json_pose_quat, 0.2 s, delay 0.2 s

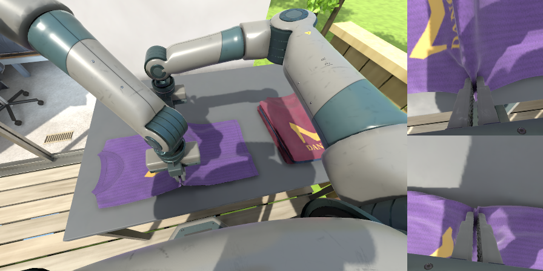R 559 18 884, 0 0 -100, -1 -100 0, 7. L 326 19 884, 0 0 -100, -1 -100 0, 7. Base. Head -12 55. Camera 124 -15 1395, 56 -12 -82, -21 -98 0
{"right": {"position": [0.559, 0.018, 0.884], "rotation": [0.001, 1.000, -0.007, 0.002], "gripper": 0.007}, "left": {"position": [0.326, 0.019, 0.884], "rotation": [0.001, -1.000, 0.003, -0.001], "gripper": 0.007}, "base": [0.000, 0.000, 0.000], "head": [-0.211, 0.962]}

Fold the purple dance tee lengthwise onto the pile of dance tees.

{"right": {"position": [0.559, 0.018, 0.925], "rotation": [0.002, 1.000, -0.007, 0.001], "gripper": 0.006}, "left": {"position": [0.326, 0.019, 0.926], "rotation": [0.001, -1.000, 0.006, -0.001], "gripper": 0.004}, "head": [-0.213, 0.960]}
